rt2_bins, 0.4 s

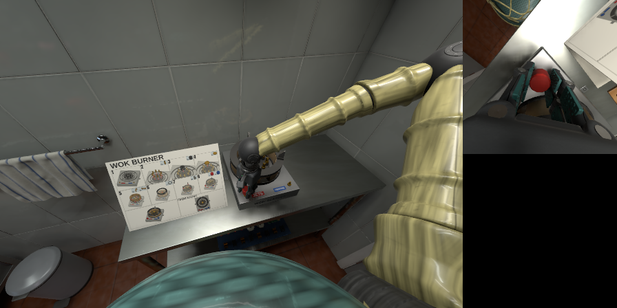R 493 -137 107, 0 0 -100, 81 59 0, 32. Base. Camera 131 -14 678, 72 -11 -69, -16 -99 0

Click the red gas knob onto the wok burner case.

0 129 128 117 128 128 128 254 128 128 128
